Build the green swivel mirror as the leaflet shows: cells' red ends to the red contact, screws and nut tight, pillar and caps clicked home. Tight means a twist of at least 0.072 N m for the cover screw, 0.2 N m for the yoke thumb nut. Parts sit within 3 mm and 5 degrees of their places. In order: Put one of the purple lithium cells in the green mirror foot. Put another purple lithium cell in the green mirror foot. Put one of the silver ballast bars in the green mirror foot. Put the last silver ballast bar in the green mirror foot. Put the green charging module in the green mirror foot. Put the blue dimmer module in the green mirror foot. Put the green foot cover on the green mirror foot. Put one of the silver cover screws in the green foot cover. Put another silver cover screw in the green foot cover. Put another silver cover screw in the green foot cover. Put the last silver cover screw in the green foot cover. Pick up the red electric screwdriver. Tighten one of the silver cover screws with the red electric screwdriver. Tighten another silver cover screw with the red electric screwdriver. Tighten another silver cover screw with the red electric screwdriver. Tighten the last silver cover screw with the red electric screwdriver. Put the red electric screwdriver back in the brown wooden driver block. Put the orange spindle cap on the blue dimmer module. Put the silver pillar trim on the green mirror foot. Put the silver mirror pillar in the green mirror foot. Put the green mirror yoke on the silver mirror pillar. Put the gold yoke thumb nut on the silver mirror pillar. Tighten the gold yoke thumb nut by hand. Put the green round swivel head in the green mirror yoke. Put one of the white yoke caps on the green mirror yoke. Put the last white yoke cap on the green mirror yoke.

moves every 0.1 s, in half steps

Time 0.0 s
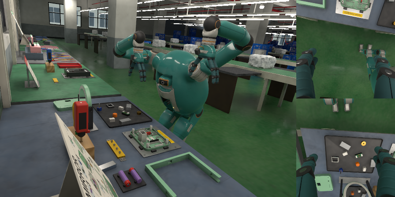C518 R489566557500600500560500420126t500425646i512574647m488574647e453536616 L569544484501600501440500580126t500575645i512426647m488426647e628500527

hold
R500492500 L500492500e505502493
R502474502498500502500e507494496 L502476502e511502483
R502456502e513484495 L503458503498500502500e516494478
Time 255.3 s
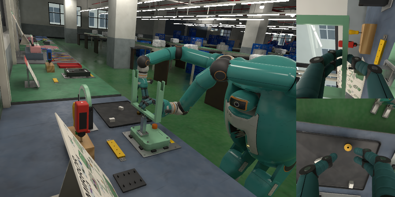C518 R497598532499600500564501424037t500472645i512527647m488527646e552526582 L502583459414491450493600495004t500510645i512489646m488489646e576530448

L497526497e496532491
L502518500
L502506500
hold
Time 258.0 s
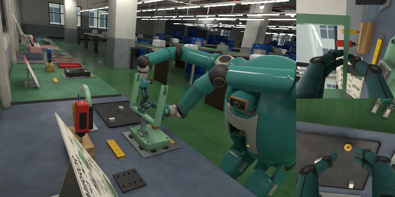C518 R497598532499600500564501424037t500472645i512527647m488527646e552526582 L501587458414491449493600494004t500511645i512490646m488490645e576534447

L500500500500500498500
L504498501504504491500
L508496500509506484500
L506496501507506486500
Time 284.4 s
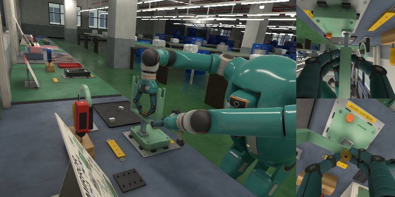C518 R505581452499600500582500443017t500481646i512516646m488515646e529530523 L519584430454542578414499450020t500519645i512481647m488482646e606534348

R504500501498618500500 Li500503499m500504499
R504500501498618500500e498498502 Lt500496499
R504500501498616498500
R506500501498616498500 Lt500495499
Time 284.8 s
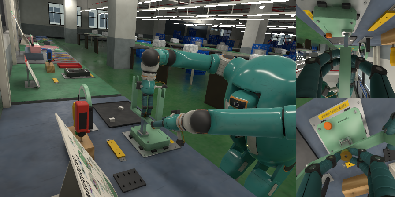C518 R505581452499600500518500402017t500481646i512517646m488515647e529530523 L519584430454542578413500450021t500519645i512481647m488482647e606534348

R506500499500616500500e502496500
R506500499500616500500
R505500497498614500500
R503500497498614500500 Lt500496499i500502500m500504499
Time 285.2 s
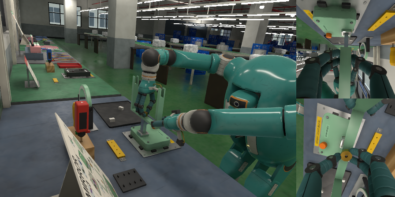C518 R505581452499600500427500431017t500482645i512517646m488516647e529530523 L519583430454542578414499450021t500519646i512481647m488482647e606534348

R503500497498616500500e500496500 Lt500497499m500503499
R503500495498618500500
R501500496498616500500 Li500501499
R501500496498616500500e502498500 Lt500498499
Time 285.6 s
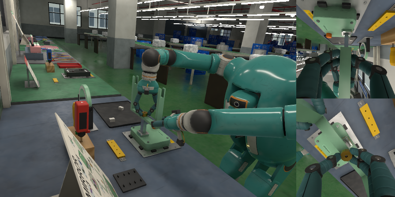C518 R505582452499600501401499513017t500482645i512517646m488516647e529530523 L519583430454542578414499450021t500519646i512481647m488482647e606534348

R501500496498616500500 Lm500502499
R500500498498616500500 Lt500497499i500502500m500503499
R500500498498616500500e500498500 Lt500494498i500504499m500505498
R498500498498618500500 Lt500492498i500505499m500506498
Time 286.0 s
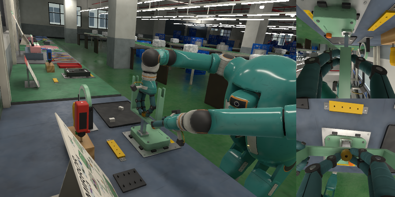C518 R506582452500600500447500585017t500482645i512518646m488516647e529529522 L519583430454542578414499450021t500519645i512481647m488482646e606534348

R498500498498608500500
R498500500500568500500 Lt500493498
R500500500500524500500 Lt500494498
Lt500495498i500504499m500505499
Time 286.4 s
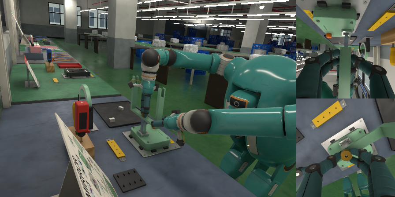C518 R505582452500600500496500600017t500482645i512518646m488516647e529530522 L519583430454542578414499450020t500518645i512481647m488482646e606534348

Lt500496499i500503499m500504499
Rt500508497i500493498m500493498 L500500500500502500500
Rt500503499i500497499m500498499 L498500498500504500500
R500500500500492500500t500499500i500501500m500501500 L493500497500506500500t500496499
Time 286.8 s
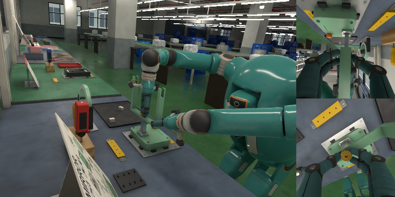C518 R505582452500600500496500600018t500482645i512518647m488516647e529530522 L518583430455542579413499451021t500519646i512481647m488482647e605534348

R500500500500450500500t500498500i500502500m500502500e500494500 L495500497t500497499i500502500
R500502500502406500500t500497500i500503500m500503500 L500500498500502500500m500503499
R500500500502388500500 L500500500
R502500500500384500500 Li500502499
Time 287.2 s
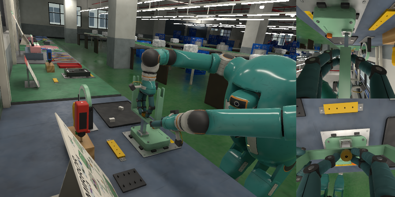C518 R505582452500600500442500581024t500479646i512521647m488519647e529530522 L518583430457542580412499453021t500519646i512481647m488481647e605535349

R500500502500384500500e499498504 Lt500497499
R500500502502384500500 Lt500498499
R500500500502384500500m500501500
R500500500500384500500 Lt500496499
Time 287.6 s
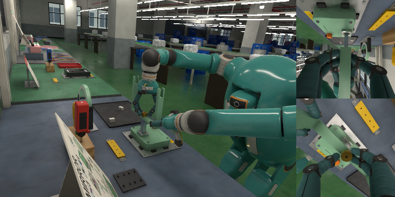C518 R505582452500600500400500507025t500478646i512521647m488520647e529530522 L518583430457542580412499453021t500519645i512481647m488482647e605535349

R500500502500384500500e498498502 Lt500495498i500503499m500504499
R500500502502384500500 Lt500494498i500504499m500505499
R498500500502384500500
R498500500502384500500
